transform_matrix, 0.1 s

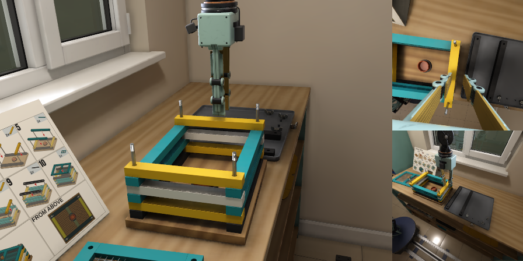R 727 -251 180, 0 0 -100, 52 -85 0, 38. Base. Camera 31 433 492, 71 -60 -37, -66 -75 -5
matrix: 0.853 0.522 0.003 0.727 0.522 -0.853 0.003 -0.251 0.004 -0.001 -1.000 0.180; gripper: 0.038
base: 0.000 0.000 0.000

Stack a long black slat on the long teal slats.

matrix: 0.860 0.511 0.005 0.742 0.511 -0.860 -0.001 -0.285 0.004 0.003 -1.000 0.175
